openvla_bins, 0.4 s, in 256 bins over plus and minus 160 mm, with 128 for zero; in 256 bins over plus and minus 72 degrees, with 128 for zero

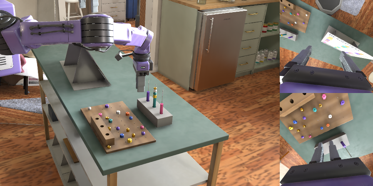R 1 -23 1322, -3 89 45, -18 -45 88, 22. L -233 -388 1466, -4 89 45, -63 -37 68, 94. Base. Camera 721, 4 -89 -45

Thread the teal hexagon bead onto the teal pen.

96 153 125 127 152 140 59 128 128 128 128 128 128 255 128 128 128
